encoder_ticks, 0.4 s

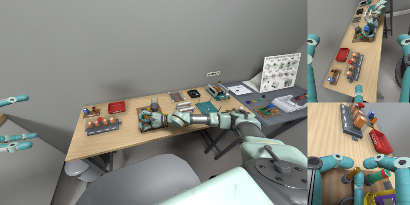R joints 48 51 -80 112 -143 10 -80, 494 -63 52, 48 81 -33, 87 -47 10, 19, tips 0 -19 132, 14 9 132, -15 9 131. L joints 13 66 21 123 -84 89 -139, 378 277 323, 33 -85 -42, -91 -41 9, 142, tips 0 82 147, 71 -41 147, -71 -41 147. Torso joints 394. Base. Camera 103 -25 583, 68 -23 -70, -31 -95 0
2589,2629,1142,3325,419,2157,1133,19,0,-19,132,14,9,132,-15,9,131,2201,2798,2286,3447,1093,3066,464,142,0,82,147,71,-41,147,-71,-41,147,394,0,0,2048

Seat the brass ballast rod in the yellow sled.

2595,2631,1140,3327,422,2158,1134,20,0,-19,132,15,10,133,-16,9,132,2201,2798,2286,3447,1093,3066,464,142,0,82,147,71,-41,147,-71,-41,147,394,0,0,2048
